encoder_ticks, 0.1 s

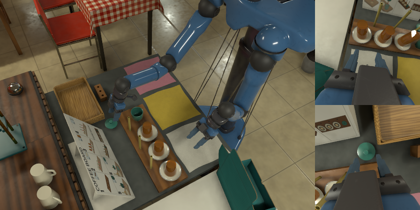R joints -15 45 63 -4 -91 14, 726 -64 872, 30 0 -95, 0 -100 0, 52. L joints 21 -2 145 14 -102 -13, 460 304 952, 67 0 -74, 0 -100 0, 51. Torso joints 588. Base. Camera 949 786 2130, -30 -51 -81, -88 47 3
1881,2563,2760,2000,1018,2204,52,2287,2025,3693,2208,888,1904,51,588,0,0,2048

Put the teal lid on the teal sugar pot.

1881,2579,2700,1999,1067,2208,47,2287,2025,3693,2208,888,1904,51,588,0,0,2048
